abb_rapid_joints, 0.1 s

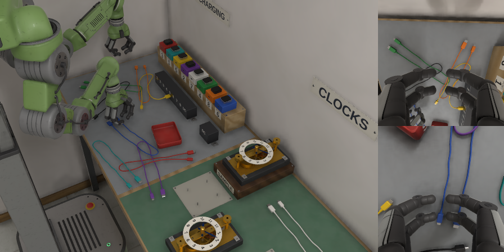R joints -46 -25 62 59 128 125 -22, 351 32 819, 6 -15 -99, -92 -40 0, 16, tips 18 -16 131, 18 16 131, -18 16 130, -18 -16 131. L joints 16 -15 73 55 118 150 -78, 479 314 950, 0 0 -100, 100 0 0, 16, tips 18 16 131, 18 -16 131, -18 -16 131, -18 16 131. Torso joints 745. Base. Camera -36 -1227 1966, 36 64 -68, 87 -49 -1
T_ROB_R: MoveAbsJ [-46.3,-25.2,62.4,59.5,127.8,124.6,-21.9], vmax, fine, tool0;
T_ROB_R: g_MoveTo 16.5;
T_ROB_R: Set_thumb [18.4,-16.2,130.9];
T_ROB_R: Set_index [18.4,16.2,130.6];
T_ROB_R: Set_middle [-18.4,16.0,130.5];
T_ROB_R: Set_ring [-18.4,-16.2,130.6];
T_ROB_L: MoveAbsJ [16.1,-14.8,73.3,55.3,117.8,150.2,-78.2], vmax, fine, tool0;
T_ROB_L: g_MoveTo 16.1;
T_ROB_L: Set_thumb [18.4,16.1,130.7];
T_ROB_L: Set_index [18.4,-16.0,130.8];
T_ROB_L: Set_middle [-18.4,-16.2,130.7];
T_ROB_L: Set_ring [-18.4,16.0,130.7];
Set_torso [745.5];
Set_base [0.0,0.0,0.0];

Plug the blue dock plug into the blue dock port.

T_ROB_R: MoveAbsJ [-46.4,-24.2,59.9,59.4,129.6,121.8,-20.5], vmax, fine, tool0;
T_ROB_R: g_MoveTo 16.6;
T_ROB_R: Set_index [18.4,16.8,130.7];
T_ROB_R: Set_middle [-18.4,15.5,130.7];
T_ROB_R: Set_ring [-18.4,-16.8,130.7];
T_ROB_L: g_MoveTo 15.8;
T_ROB_L: Set_thumb [18.4,16.4,131.1];
T_ROB_L: Set_index [18.4,-16.1,130.7];
T_ROB_L: Set_middle [-18.4,-16.4,130.5];
T_ROB_L: Set_ring [-18.4,15.7,131.0];
Set_base [-0.1,0.0,0.0];
